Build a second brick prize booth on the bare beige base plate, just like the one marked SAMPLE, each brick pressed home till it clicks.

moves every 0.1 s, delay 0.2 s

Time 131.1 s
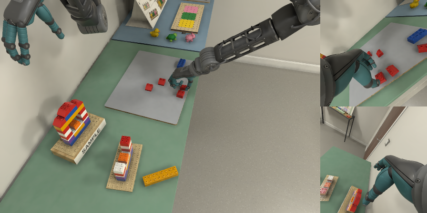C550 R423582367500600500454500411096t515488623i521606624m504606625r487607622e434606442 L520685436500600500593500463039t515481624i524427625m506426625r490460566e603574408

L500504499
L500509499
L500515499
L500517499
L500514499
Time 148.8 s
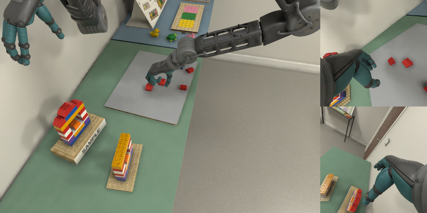C550 R423582367500600500454500411096t515488623i521606624m504606625r487607622e434606441 L496669427501600500597499476039t515481624i523426626m506427625r490460566e599580407

L522508550500502500500
L522508551500502500500
L522508549500503500500
L523508549
L523508549500502500500
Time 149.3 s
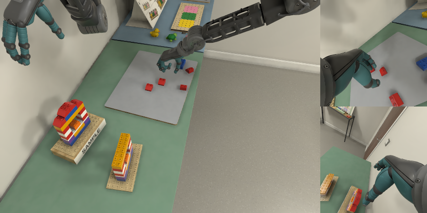C550 R423582367500600500454500411096t515488623i521606624m504606625r487607622e434606441 L507673454501600500596500472039t515481624i523426626m506427625r490460566e601573425

L522508548500502500500
L517507538
L512506527
L509505520e494496512
L509505519500501500500e496501505
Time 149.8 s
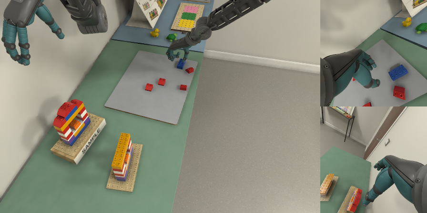C550 R423582367500600500454500411096t515488623i521606624m504606625r487607622e434606441 L518677479500600500595500469039t515481624i523426626m506427625r490460566e597563445

L508506517e495502505
L506508516e493503506
L505510513e494507501
L505511511
L504511507
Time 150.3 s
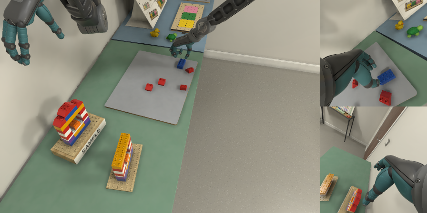C550 R423582367500600500454500411096t515488623i521606624m504606625r487607622e434606442 L522680489500600500595500468039t515481624i523426626m506427625r490460566e593563450

L502511502
L500507501
hold
hold
hold
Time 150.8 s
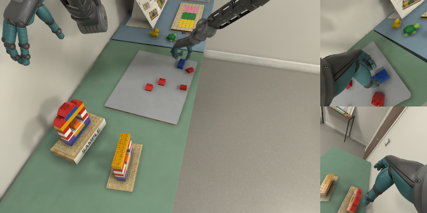C550 R423582367500600500454500411096t515488623i521606624m504606625r487607622e434606442 L523685492500600500595500468039t515481624i523426626m506427625r490460566e592570445

L500504500
L501509500
L501515499
L500517499
L500514499500499500500
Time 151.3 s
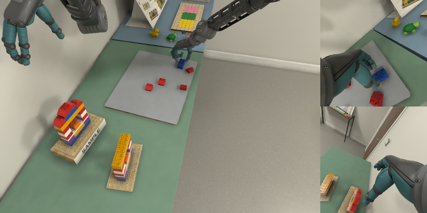C550 R423582367500600500454500411096t515488623i521606624m504606625r487607622e434606442 L523688492500600500595500468039t515481624i523426626m506427625r490460566e591573442

L500509500t500495500i500506500m500504500
L501505500
L500503500i500506500m500504500
Lt500496500i500506499m500504500
Lt500501500i500503500m500504500
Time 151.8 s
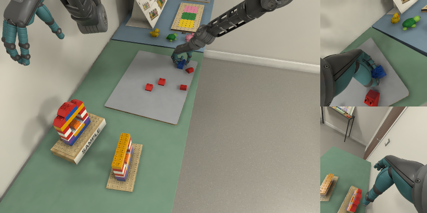C550 R423582367500600500454500411096t515488623i521606624m504606625r487607622e434606442 L524693491500600500595500469031t515477624i523431626m506430625r490460566e589578439

Li500501500m500505500
Lt501492498i500504499m500503499
L500499500t502474493i499511497m499508497r500500497
L500494501t504461485i498518494m499515493
L500488500t505460483i497521493m499518492r500500497
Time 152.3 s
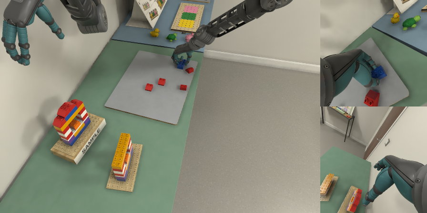C550 R423582367500600500454500411096t515488623i521606624m504606625r487607622e434606442 L523693491500600500595500469028t515477624i524434625m506433625r490460566e589578439

L498480495t505460483i497522492m499520491r500500497e512482507
L494474487r500500497e516481501
L489476476r500500497e517492484
L485483466t505460482r500500497e514507465
L481488458500499500500e510515456
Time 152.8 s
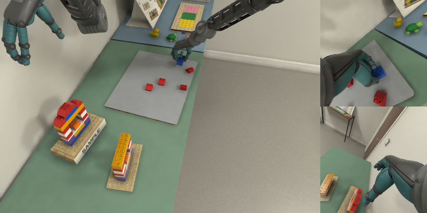C550 R423582367500600500454500411096t515488623i521606624m504606625r487607622e434606442 L522684488500600500595500469025t515474624i524434626m506434625r490460561e593572441

L479489454500498500500m500519491r500499497e506515455
L478489452500498500500
L478489450500498500500
L477490450500498500500r500499499
L477490450500498500500
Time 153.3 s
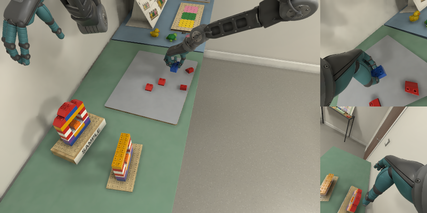C550 R423582367500600500454500411096t515488623i521606624m504606625r487607622e434606442 L512677465500600500596500471025t515474624i525434625m507434625r490459557e599577420

L477490450500498500500
L478490450500498501500t506460482r500499499
L477490450500497501500
L477490449500497500500
L477490449
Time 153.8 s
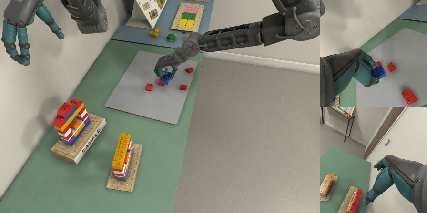C550 R423582367500600500454500411096t515488623i521606624m504606625r487607622e434606442 L502672438500600500597500474025t515474624i525434625m507434625r490457556e598582400

L477490450500498500500
L478490450500497500500
L477490450
L477490449500498500500
L477490450500498501500
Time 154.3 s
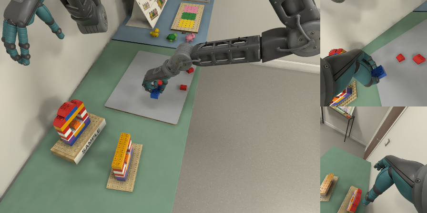C550 R423582367500600500454500411096t515488623i521606624m504606625r487607622e434606442 L490667411501600500598499479025t515474624i525434625m507434625r490457555e593583383

L478490450500497500500
L478490450500497500500
L477490449
L477490449500498500500
L477490450500498500500
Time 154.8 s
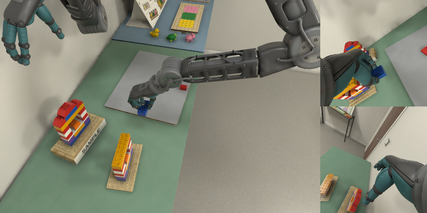C550 R423582367500600500454500411096t515488623i521606624m504606625r487607622e434606442 L478662382500600500599500483025t515474624i525434625m507434625r490457555e585581365

L478490450500498500500
L478491450500498500500
L478491451
L480496457500499501500
L485504466
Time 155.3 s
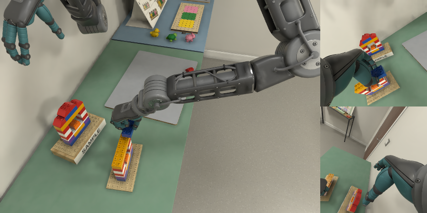C550 R423582367500600500454500411096t515488623i521606624m504606625r487607622e434606442 L467657355501600500599499486025t515474624i525434625m507434625r490457555e575579353

L491510479
L496511491
L499509497
hold
L500501500
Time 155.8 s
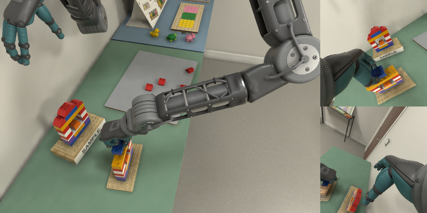C550 R423582367500600500454500411096t515488623i521606624m504606625r487607622e434606442 L463661345500600501599500487025t515474624i525434625m507434625r490457555e570580350

hold
Lt507460482i496522491
hold
hold
hold
hold
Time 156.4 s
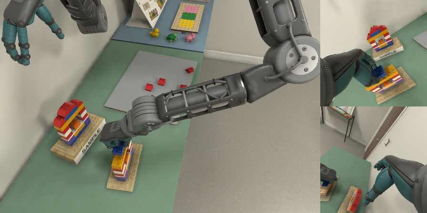C550 R423582367500600500454500411096t515488623i521606624m504606625r487607622e434606442 L463661345500600500599500487025t516474624i524434625m507434625r490457555e570580350

L500503500500499499500
L501505500500498499500
L500505500
L500504500500499500500
L500504500
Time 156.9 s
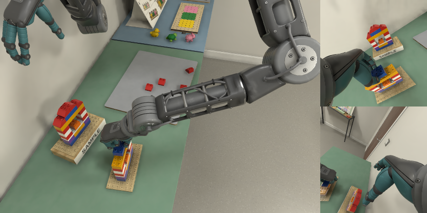C550 R423582367500600500454500411096t515488623i521606624m504606625r487607622e434606442 L463662345501600500599499488025t517474624i524434625m507434625r490457555e569581351

L501504501
L501505501
L502507501
L503509502
L504511502
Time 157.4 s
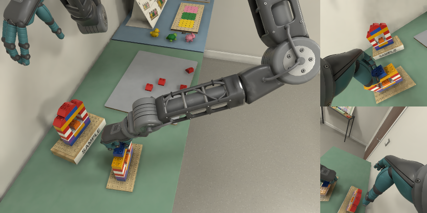C550 R424582367500600500454500411096t515488623i521606624m504606625r487607622e434606442 L463664345500600500599500489025t517474624i524434625m507434625r490457555e569581351

L504513502t503460482i497521492
L505515503
hold
hold
hold
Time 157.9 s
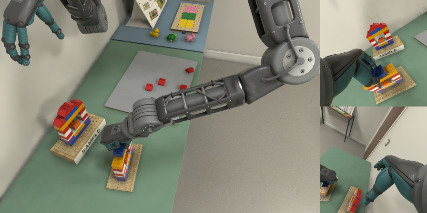C550 R423582366500600500454500411096t515488623i521606624m504606625r487607622e434606442 L463664345500600500599500489025t517475624i525435625m507435624r490457555e569582351

L503506502500501498500
L501500501500503498500
L500498500
hold
L500499499
L500500499
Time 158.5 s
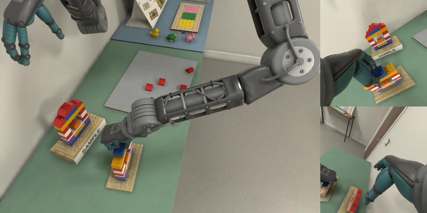C550 R423582367500600500454500411096t515488623i521606624m504606625r487607622e434606441 L463664345501600500599499486025t516475624i525435625m507435624r490457555e568581350

L500501499
L500502500
L500504501
L501506501
L502508501
L503510502
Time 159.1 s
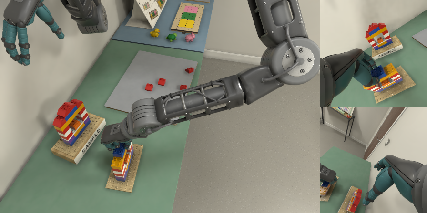C550 R424582367500600500454500411096t515488623i521606624m504606625r487607622e434606442 L463664345501600500599499486025t516475624i525435625m507435624r490457555e568581351

L504512502
L504514503
L504514503
hold
hold
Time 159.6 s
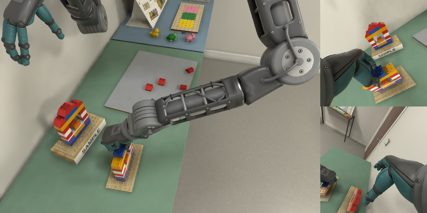C550 R423582366500600500454500411096t515488623i521606624m504606625r487607622e434606442 L463665345500600500599500486025t515475624i525436625m507435624r490457555e568582351

L502506501t502478493i498510497m499509497
L500501500t500499500i500501500m500501500
L500500500t500502500i500498500m500498500
L500500500t500503500i500496500m500496500
L500495500t500506499i500492500m500492500r500501503
L501488502t500505500i499491501m500491501r500502506
